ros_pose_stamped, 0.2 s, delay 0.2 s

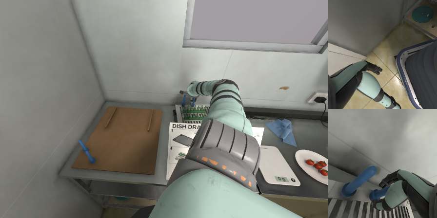R 245 -821 913, 0 0 -100, 6 -100 0, 36, tips 12 15 104, 18 63 105, 4 64 106. L 87 275 538, -56 -40 -73, -67 -29 68, 81, tips 13 10 103, 18 -89 104, 3 -90 105. Base. Head -58 41. Camera 49 -74 1498, 38 -65 -66, -85 -52 2
right_pose: {position: {x: 0.2452, y: -0.8211, z: 0.9134}, orientation: {x: 1.000, y: 0.030, z: 0.000, w: 0.002}}
right_gripper: {position: 0.0359}
right_thumb: {thumb_x: 0.0125, thumb_y: 0.0150, thumb_z: 0.1043}
right_index: {index_x: 0.0176, index_y: 0.0633, index_z: 0.1052}
right_middle: {middle_x: 0.0036, middle_y: 0.0637, middle_z: 0.1055}
left_pose: {position: {x: 0.0865, y: 0.2751, z: 0.5377}, orientation: {x: 0.789, y: -0.489, z: -0.145, w: 0.341}}
left_gripper: {position: 0.0806}
left_thumb: {thumb_x: 0.0128, thumb_y: 0.0104, thumb_z: 0.1033}
left_index: {index_x: 0.0178, index_y: -0.0890, index_z: 0.1043}
left_middle: {middle_x: 0.0034, middle_y: -0.0895, middle_z: 0.1052}
base: {forward: 0.0000, left: 0.0000, turn_left: 0.000}
head: {pan: -1.019, tilt: 0.709}

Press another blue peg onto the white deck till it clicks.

right_pose: {position: {x: 0.2464, y: -0.8205, z: 0.9309}, orientation: {x: 1.000, y: 0.030, z: 0.000, w: 0.001}}
right_gripper: {position: 0.0363}
right_thumb: {thumb_x: 0.0124, thumb_y: 0.0146, thumb_z: 0.1043}
right_index: {index_x: 0.0176, index_y: 0.0626, index_z: 0.1051}
right_middle: {middle_x: 0.0037, middle_y: 0.0638, middle_z: 0.1055}
left_pose: {position: {x: 0.0865, y: 0.2751, z: 0.5375}, orientation: {x: 0.789, y: -0.489, z: -0.146, w: 0.341}}
left_thumb: {thumb_x: 0.0127, thumb_y: 0.0104, thumb_z: 0.1033}
